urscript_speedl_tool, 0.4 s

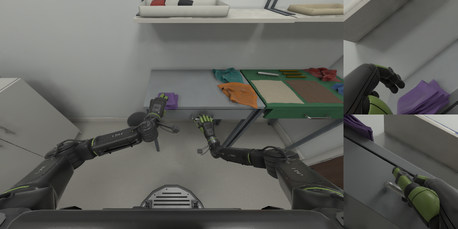R 183 631 465, -29 41 86, -12 -91 40, 0, tips 64 96 80, 23 82 106, 4 84 111, -13 79 105, -32 69 92. L -39 449 433, 11 74 66, -13 67 -73, 65, tips 15 -7 124, 24 -87 125, 7 -87 125, -10 -40 66, -21 -39 59. Base. Head 0 50. Camera 1281, 0 77 64, 100 0 0

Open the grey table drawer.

speedl(in_tool([0.012, -0.016, -0.036, -0.01, 0.00, 0.00]), a=5) # right
rq_move(255) # right
set_thumb([0.000, 0.000, 0.000]) # right
set_index([-0.001, -0.003, -0.004]) # right
set_middle([0.000, 0.000, 0.000]) # right
set_ring([0.000, 0.000, 0.000]) # right
set_little([0.002, -0.003, -0.002]) # right
speedl(in_tool([0.000, 0.000, 0.000, 0.00, 0.00, 0.00]), a=5) # left
rq_move(82) # left
set_thumb([0.000, 0.000, 0.000]) # left
set_index([0.000, 0.000, 0.000]) # left
set_middle([0.000, 0.000, 0.000]) # left
set_ring([0.000, 0.000, 0.000]) # left
set_little([0.000, 0.000, 0.000]) # left
set_base([0.000, 0.000, 0.000])
set_head([0.00, 0.00])
